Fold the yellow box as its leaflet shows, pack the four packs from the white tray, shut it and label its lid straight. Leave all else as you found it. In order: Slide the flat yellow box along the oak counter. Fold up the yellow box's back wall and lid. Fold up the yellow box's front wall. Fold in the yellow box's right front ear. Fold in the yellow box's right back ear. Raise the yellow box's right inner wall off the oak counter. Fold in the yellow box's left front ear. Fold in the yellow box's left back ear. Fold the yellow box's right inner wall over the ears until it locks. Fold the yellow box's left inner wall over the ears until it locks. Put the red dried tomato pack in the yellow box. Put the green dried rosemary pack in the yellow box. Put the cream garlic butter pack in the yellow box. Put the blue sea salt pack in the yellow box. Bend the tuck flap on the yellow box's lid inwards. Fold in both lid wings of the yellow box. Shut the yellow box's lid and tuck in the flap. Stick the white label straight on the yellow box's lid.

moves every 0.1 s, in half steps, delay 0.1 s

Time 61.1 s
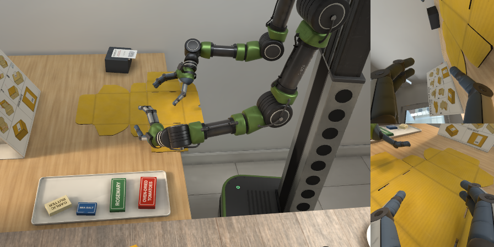C540 R497762608430548447433481572110t500436646i512563647m488563647e610720647 L472754556447502585466591477070t500544646i512457646m488457646e589718531

R524544467484498498500 L466532510454564535500
R513552484 L477524508466550525500
R505548498 L490514504481530514500
R502538501
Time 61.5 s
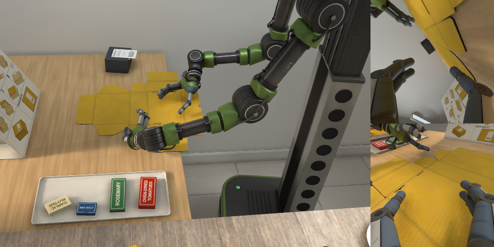C540 R501769600432543441432491572110t500436646i512563647m488563647e611720647 L465761558482520596437573473070t500544646i512457646m488457646e567709527

R504530501
R504528501
L502500501498500499500
R504528501
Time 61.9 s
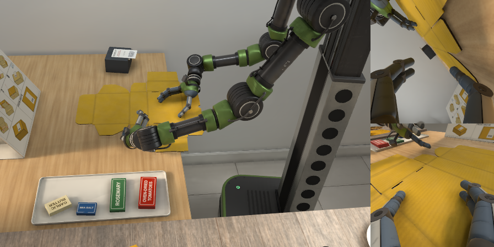C540 R501772600431541440432492572110t500436646i512563647m488563647e609720647 L465761558487523597433570475070t500544646i512457646m488457646e563706526

hold
hold
hold
hold
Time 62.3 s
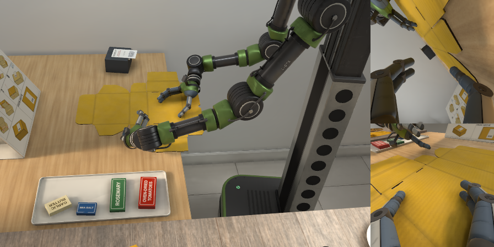C540 R501772600431540439431492572110t500436646i512563647m488563647e608720647 L466761558488523596433570474070t500544646i512457646m488457646e563706526

hold
L497500501
L497500503
Rt500501500
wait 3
R506526500506500507500 L500512504
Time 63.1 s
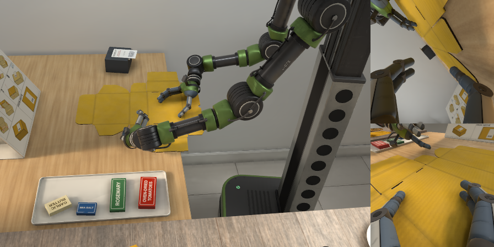C540 R501772600431540439432492573110t500436645i512563647m488563646e608720647 L465761558488523596433570474070t500544646i512457646m488457646e563706526

R506524500506500513500 L502520505
R506522500505500519500 L502520505
R506522500506500522500 L501510503
R506520500506500524500 L500504504
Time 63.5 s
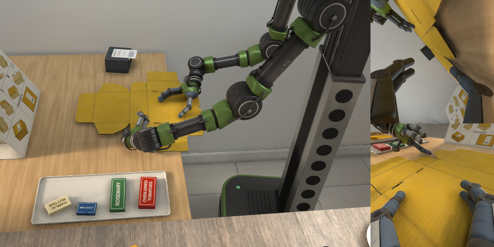C540 R501772600428533439432489573110t500436645i512563647m488563646e609720647 L466764559488523596433570474070t500544646i512457646m488457646e562706526

R506520502506500522500 L498500510500502500500
Rt500501501 L496500531500504500500
R502520501510502508500m500499500 L496498552500508500500
R500522500511502500500 L496498569500508500500
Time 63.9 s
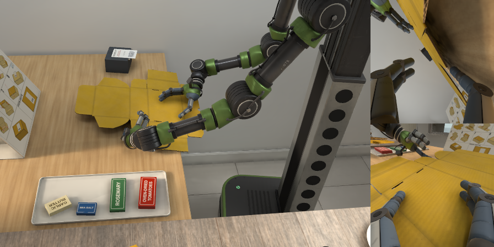C540 R502772601426525438434482573110t500436645i512563647m488563647e610720647 L465764562489523597433570476070t500544646i512457646m488457646e562706527

R500522500510502491500 L496496574500508500500
R498524499511502483500 L499494566504508500500
R498526499512500475500 L502490555509510499500
R500526500511500472500m500499501 L510478534518510498500
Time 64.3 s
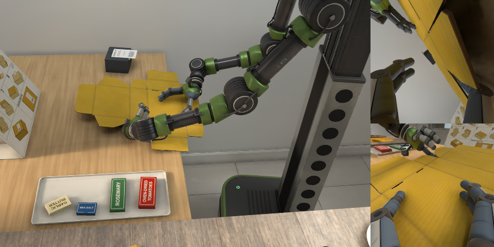C540 R502772601427530438433486572110t500436645i512563647m488563646e610720647 L465763575494522597432570480071t500545646i512457646m488457646e560705531

R500528500511500472500 L519468516524514499500
R502528501509500478500 L531460504525518501500
R502528501507500483500 L537456500519524506500t500495500
L546458499514526508500t500493500
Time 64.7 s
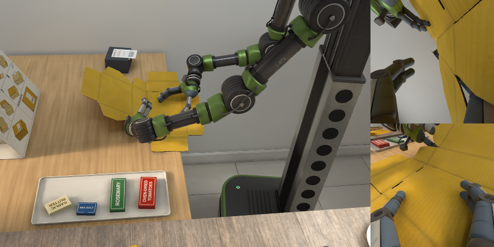C540 R501772600432541439431492572110t500436646i512563647m488564646e608720647 L469758577503509600431572495075t500549645i512457646m488457646e557703531

Rm500498501 L550464498511526511500t500492500
L556474499511520515500t500491500
L561482498510514517500
L566492501511504522500t500492499
